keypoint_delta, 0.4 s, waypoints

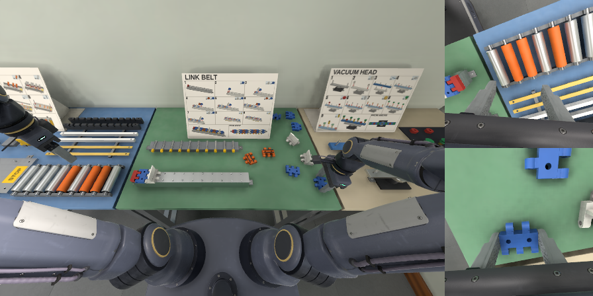R 405 575 255, 0 100 0, 14 0 99, 55. L -515 400 274, 0 100 0, -91 0 42, 67. Base. Head 0 53. Camera 591, 0 80 60, 100 0 0

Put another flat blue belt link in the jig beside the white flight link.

R502500501501501510498501489 L500500500 B500500500 E501499
